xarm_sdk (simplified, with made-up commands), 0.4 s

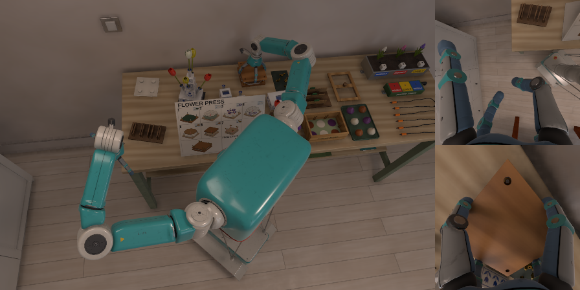R 416 -620 53, 1 0 -100, -64 -77 -1, 126, tips 0 -74 121, 74 0 121, 0 75 121, -74 0 121. L 424 298 411, 33 0 -94, -1 -100 0, 24, tips 0 19 123, 94 0 110, 0 -18 123, -96 0 108. Base. Camera -118 429 1390, 26 -37 -89, -77 -64 4
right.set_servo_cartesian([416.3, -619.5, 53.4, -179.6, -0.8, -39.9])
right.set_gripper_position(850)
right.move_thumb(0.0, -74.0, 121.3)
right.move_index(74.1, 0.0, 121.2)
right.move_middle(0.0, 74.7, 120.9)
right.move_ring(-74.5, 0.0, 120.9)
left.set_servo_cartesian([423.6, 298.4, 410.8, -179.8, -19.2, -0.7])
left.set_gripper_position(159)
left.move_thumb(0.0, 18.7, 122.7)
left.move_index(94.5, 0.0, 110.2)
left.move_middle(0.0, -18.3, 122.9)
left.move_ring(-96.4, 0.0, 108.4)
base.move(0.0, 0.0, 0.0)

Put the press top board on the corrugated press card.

right.set_servo_cartesian([417.1, -619.3, 49.2, -179.7, -0.9, -39.9])
right.set_gripper_position(810)
right.move_thumb(0.0, -47.6, 127.2)
right.move_index(35.1, -5.0, 127.2)
right.move_middle(-1.0, 35.7, 126.9)
right.move_ring(-33.5, -5.0, 126.9)
left.set_servo_cartesian([423.5, 298.6, 410.8, -179.8, -19.2, -0.7])
left.move_thumb(0.0, 18.1, 122.6)
left.move_index(96.6, 0.0, 108.1)
left.move_middle(0.0, -18.8, 122.9)
left.move_ring(-96.5, 0.0, 108.6)
base.move(-0.1, 0.0, 0.0)
